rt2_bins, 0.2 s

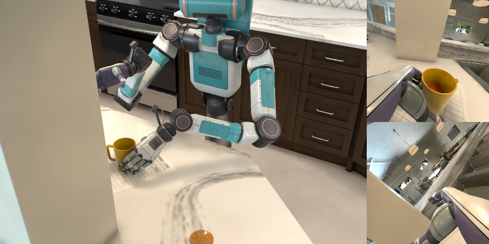R 589 -115 278, 82 56 -9, 56 -83 -4, 93, tips 15 -10 122, 21 103 119, 4 105 123, -13 105 119, -28 101 98. L 628 -7 47, 16 -73 -67, -98 -21 0, 92, tips 15 6 122, 21 -101 120, 4 -101 123, -13 -102 120, -29 -99 100. Camera 1509 797 906, -71 -47 -52, -54 84 -2

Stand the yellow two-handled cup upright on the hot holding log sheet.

0 128 128 128 128 128 128 0 128 128 128 128 128 128 128 128 128 128 128 128 128 128 128 127 135 135 128 128 128 3 128 128 128 128 128 128 128 128 128 128 128 128 128 128 128
